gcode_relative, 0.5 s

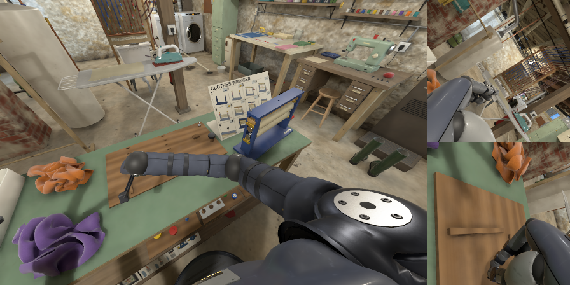R 560 103 48, 29 -23 -93, 63 78 0, 0, tips 14 37 125, 17 51 125, 6 45 63, -10 43 56, -22 42 51. L 414 341 291, 67 -72 17, -73 -68 -3, 96, tips 15 12 123, 21 -106 124, 4 -106 125, -13 -107 122, -28 -104 102. Base. Head -26 46. Camera 123 -35 583, 63 -30 -72, -43 -90 0

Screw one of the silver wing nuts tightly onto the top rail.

T1 G91 G1 X0.1 Y-1.5 Z-15.6 A0.2 B0.1 C-1.6 S0.0
